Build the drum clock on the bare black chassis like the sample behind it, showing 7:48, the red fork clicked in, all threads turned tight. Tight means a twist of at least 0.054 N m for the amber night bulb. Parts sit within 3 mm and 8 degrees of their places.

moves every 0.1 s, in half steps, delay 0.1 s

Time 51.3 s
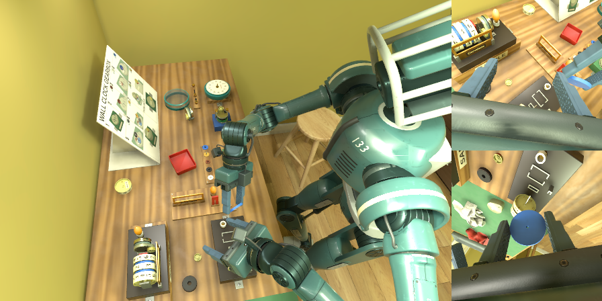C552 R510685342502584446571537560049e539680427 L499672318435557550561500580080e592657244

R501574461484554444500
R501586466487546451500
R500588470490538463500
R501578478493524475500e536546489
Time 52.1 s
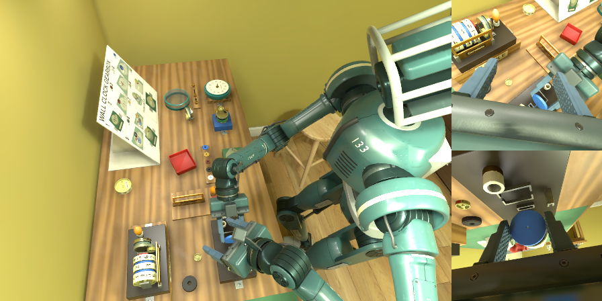C552 R511712332512573433598500518049e551698421 L499672318435557550561500580080e592658244

R500502500
hold
hold
R501500496502500501500
R502500491
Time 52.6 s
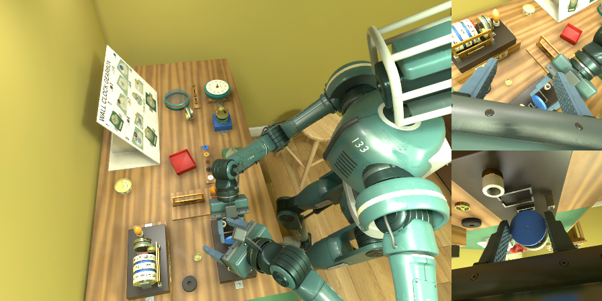C552 R511712332512573432598500518049e551698420 L499672318435557550561500580080e592658244

R503500490502500501500
R502500491
hold
hold
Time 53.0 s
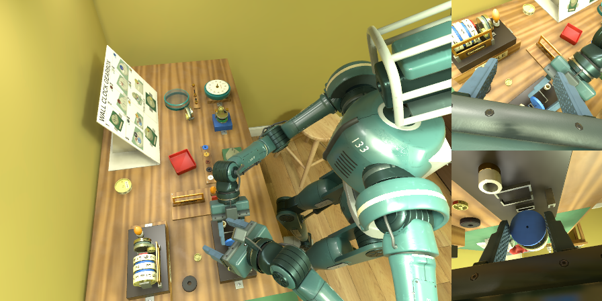C552 R511713330512574433598500518049e551698419 L499672318435557550561500580080e592658244

hold
R502500494
R503500485
R505500476
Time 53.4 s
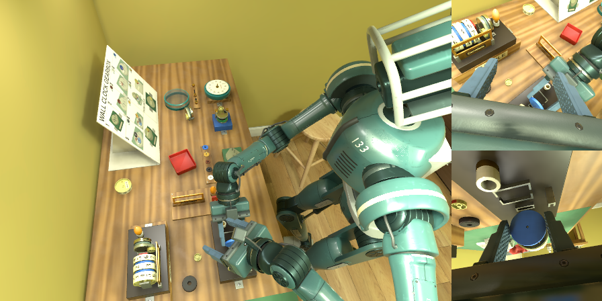C552 R511713329512573433598500518049e551698419 L499672318435557550561500580080e592658244

R505500474
R503500480
R501500488
R501500496
